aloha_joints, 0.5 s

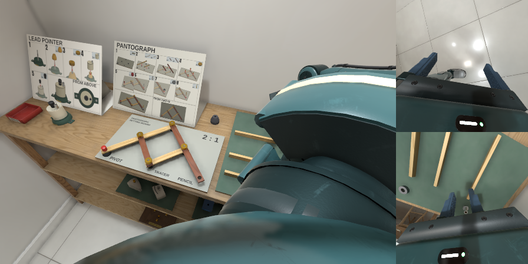R joints 90 122 -112 100 95 -67 -84, 170 -596 949, 8 12 -99, 86 -51 0, 31. L joints 28 6 -118 30 65 -59 138, 200 255 547, -31 48 -82, 92 -6 -38, 110. Torso joints 498. Base. Head -48 46. Camera 82 -60 1426, 46 -52 -72, -75 -66 0
[0.493, 0.106, -2.065, 0.528, 1.143, -1.028, 2.407, 1.00, 1.570, 2.128, -1.949, 1.742, 1.660, -1.176, -1.465, 0.28, 0.498, 0.000, 0.000, 0.000, -0.846, 0.810]

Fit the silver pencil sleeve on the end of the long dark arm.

[0.492, 0.105, -2.065, 0.525, 1.143, -1.027, 2.405, 1.00, 1.578, 2.114, -2.075, 1.549, 1.603, -1.077, -1.860, 0.28, 0.498, 0.000, 0.000, 0.000, -0.846, 0.810]
